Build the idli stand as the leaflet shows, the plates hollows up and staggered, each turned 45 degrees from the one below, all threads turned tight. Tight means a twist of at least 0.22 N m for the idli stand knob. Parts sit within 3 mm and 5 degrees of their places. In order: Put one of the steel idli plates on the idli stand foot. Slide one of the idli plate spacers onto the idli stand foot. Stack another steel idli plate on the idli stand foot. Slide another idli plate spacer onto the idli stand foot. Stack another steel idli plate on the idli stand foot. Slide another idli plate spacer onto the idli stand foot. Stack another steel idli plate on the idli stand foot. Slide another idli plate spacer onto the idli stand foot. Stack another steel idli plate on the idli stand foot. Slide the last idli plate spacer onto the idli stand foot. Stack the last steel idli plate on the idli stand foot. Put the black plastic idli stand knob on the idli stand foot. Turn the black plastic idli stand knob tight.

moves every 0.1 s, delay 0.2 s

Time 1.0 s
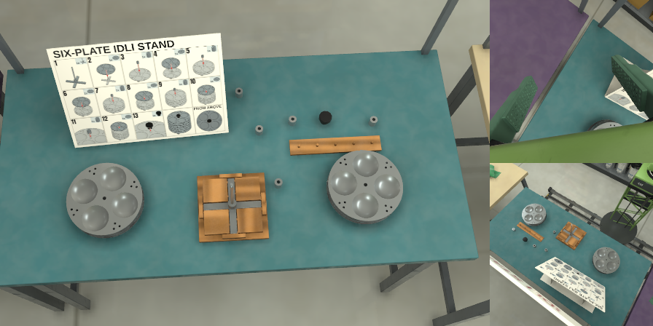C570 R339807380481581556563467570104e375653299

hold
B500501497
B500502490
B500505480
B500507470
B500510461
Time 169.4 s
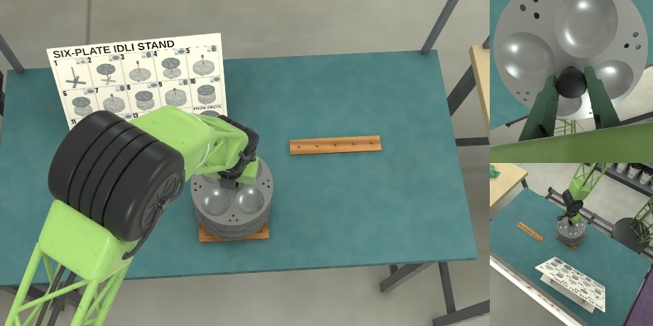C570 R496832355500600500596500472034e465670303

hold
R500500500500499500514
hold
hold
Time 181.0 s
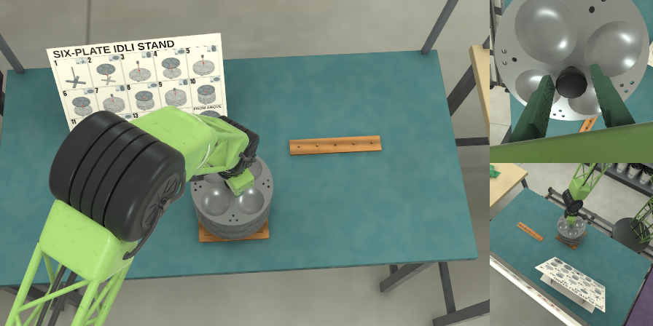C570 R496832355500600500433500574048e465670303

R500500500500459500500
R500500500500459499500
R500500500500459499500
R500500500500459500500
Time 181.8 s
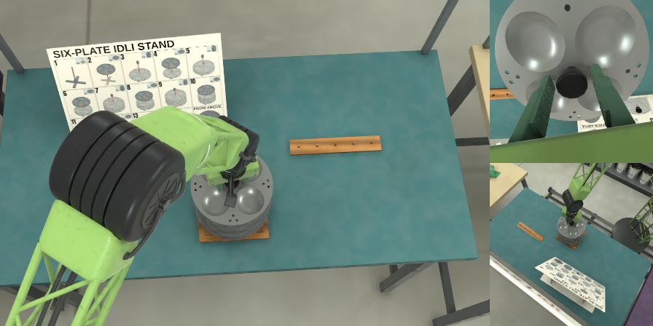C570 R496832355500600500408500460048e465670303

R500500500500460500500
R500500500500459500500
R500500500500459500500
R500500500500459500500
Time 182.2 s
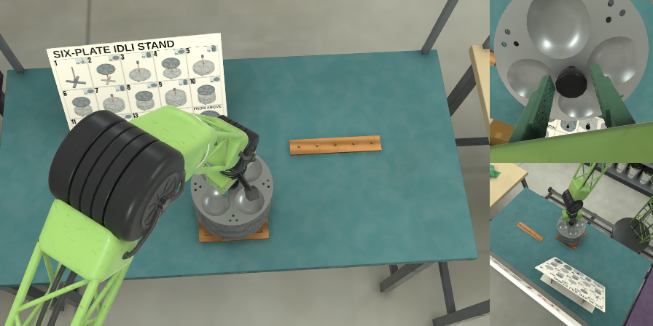C570 R496832355500600500448500414048e465670303

R500500500500459500500
R500500500500459500500
R500500500500459500500
R500500500500459500500
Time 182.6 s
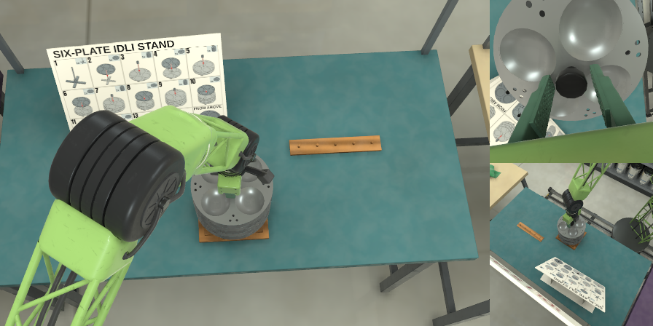C570 R496832355500600500508500400048e465670303

R500500500500460500500
R500500500500461500500
R500500500500470500476
R500500500500486500500
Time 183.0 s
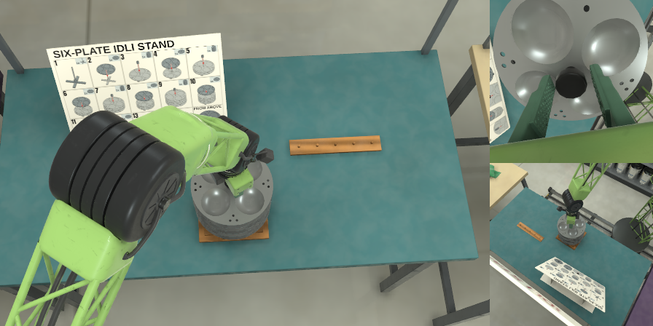C570 R496832355500600500563500423048e465670303

hold
hold
hold
hold
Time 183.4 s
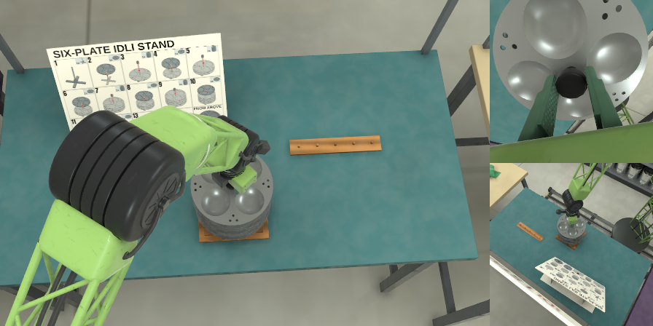C570 R496832355500600500572500431034e465670303

R500500500500509500500
R500500500500524500500
R500500500500535500500
R500500500500539500500
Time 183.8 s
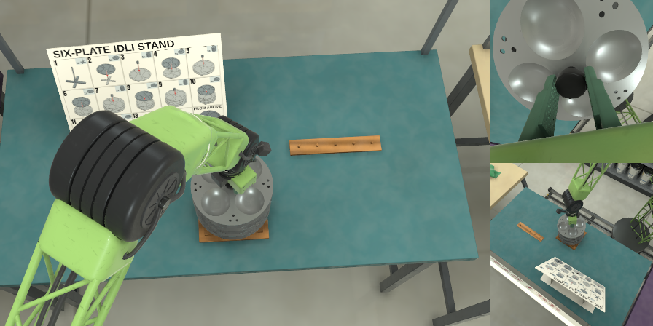C570 R496832355500600500560500420033e465670303

R500500500500541500500
R500500500500541500500
R500500500500541500500
R500500500500541500500
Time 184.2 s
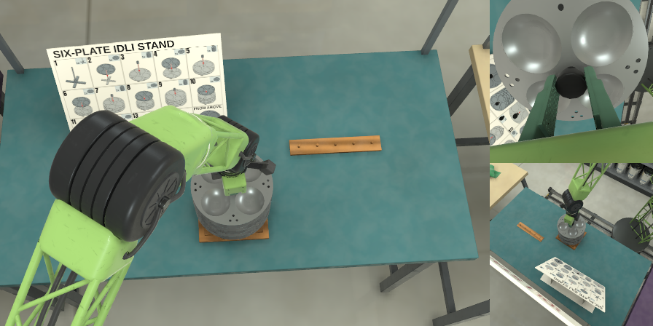C570 R496832355500600500504500400033e465670303

R500500500500541500500
R500500500500541500500
R500500500500541500500
R500500500500542500500
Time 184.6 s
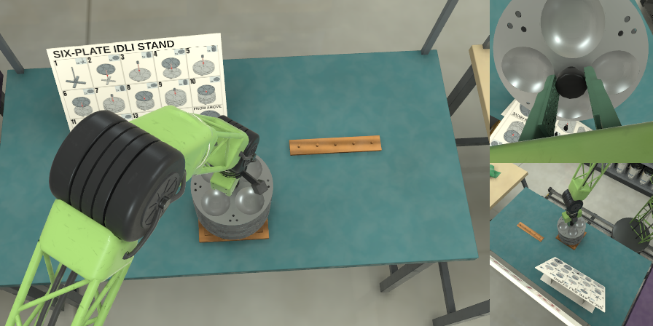C570 R496832355500600500445500416033e465670303

R500499500500542500500
R500499500500541500500
R500499500500541500500
R500500500500541500500
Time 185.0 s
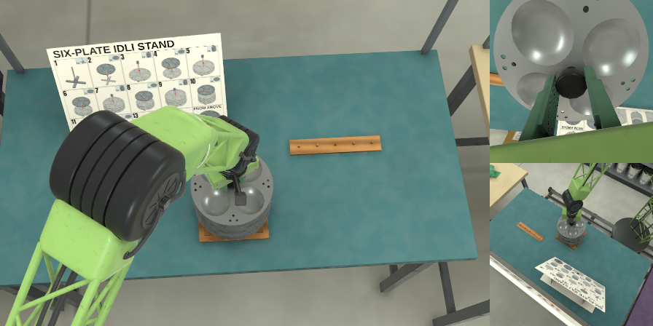C570 R496832355500600500407500465033e465670303

R500500500500541500500
R500500500500541500500
R500500500500541500500
R500500500500541500500
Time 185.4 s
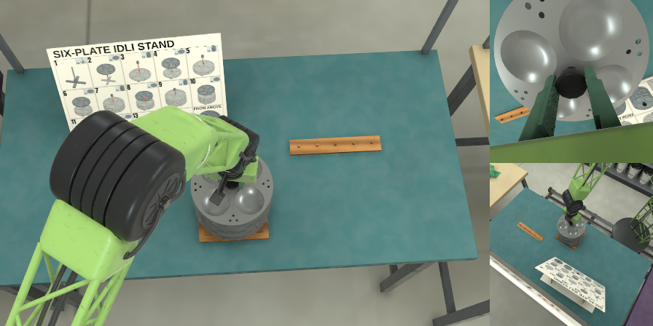C570 R496832355500600500403500525033e465670303

R500500500500542500500
R500500500500542500500
R500500500500541500500
R500500500500541500500
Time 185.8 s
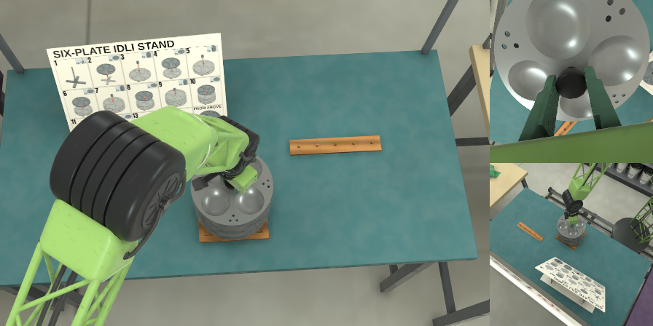C570 R496832355500600500437500577033e465670303

R500500500500541500500
R500499500500541500500
R500499500500541500500
R500499500500541500500
